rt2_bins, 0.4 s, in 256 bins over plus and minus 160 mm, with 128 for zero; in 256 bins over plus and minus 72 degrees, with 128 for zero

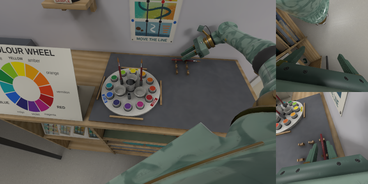R 501 -547 878, 41 58 -70, 82 -58 0, 29. L 223 275 625, 10 -2 -100, -16 99 -4, 110. Base. Head -30 55. Camera 135 -36 1346, 50 -29 -82, -50 -87 0

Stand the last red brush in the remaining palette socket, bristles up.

0 129 129 113 128 128 128 188 128 128 128 128 128 128 0 128 128 128 128 128
